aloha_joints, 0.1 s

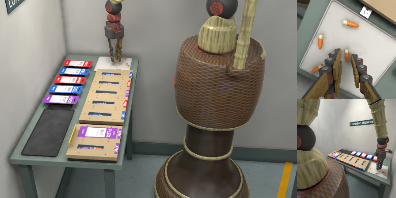R joints 30 27 41 86 0 26 -150, 502 -270 46, -1 0 -100, 86 50 -1, 19. Torso joints 237. Camera 339 1397 871, -1 -84 -54, -100 -1 3
[0.520, 0.464, 0.719, 1.504, -0.005, 0.456, -2.614, 0.14, 0.237]

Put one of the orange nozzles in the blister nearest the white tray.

[0.520, 0.490, 0.728, 1.490, -0.004, 0.435, -2.613, 0.14, 0.237]
